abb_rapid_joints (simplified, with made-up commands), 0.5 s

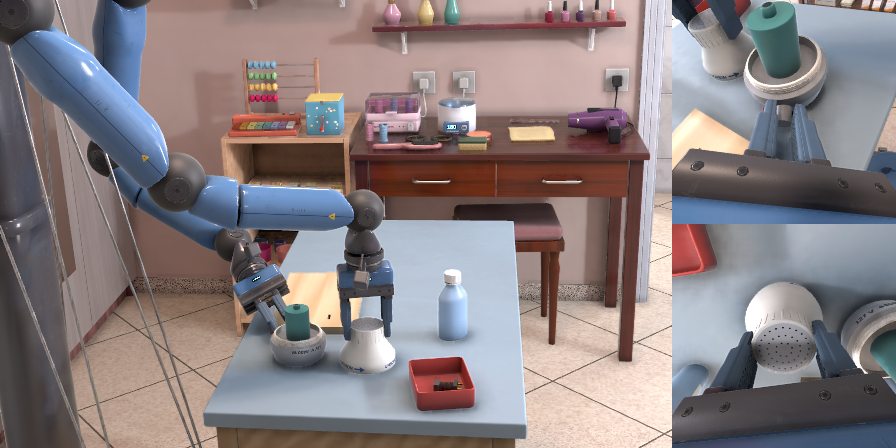R joints -23 30 52 -1 -82 -85, 561 -15 63, 0 -1 -100, -95 -31 0, 60. L joints -12 -20 86 73 -31 67, 391 41 33, 60 -62 -50, -80 -50 -35, 18. Torso joints 816. Base. Camera 876 -1604 830, -21 92 -33, 98 21 -4
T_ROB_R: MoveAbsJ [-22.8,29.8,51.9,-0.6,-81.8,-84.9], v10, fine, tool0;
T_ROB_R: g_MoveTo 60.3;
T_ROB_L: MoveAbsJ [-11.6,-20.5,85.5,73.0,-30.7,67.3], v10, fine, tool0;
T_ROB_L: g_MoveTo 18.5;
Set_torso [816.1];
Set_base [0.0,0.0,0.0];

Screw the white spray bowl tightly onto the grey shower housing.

T_ROB_R: MoveAbsJ [-22.8,27.6,68.0,-0.2,-95.9,-86.1], v150, fine, tool0;
T_ROB_R: g_MoveTo 48.3;
T_ROB_L: MoveAbsJ [-11.6,-20.5,85.5,72.8,-30.7,67.4], v10, fine, tool0;
T_ROB_L: g_MoveTo 0.3;
Set_base [0.0,-0.1,0.0];
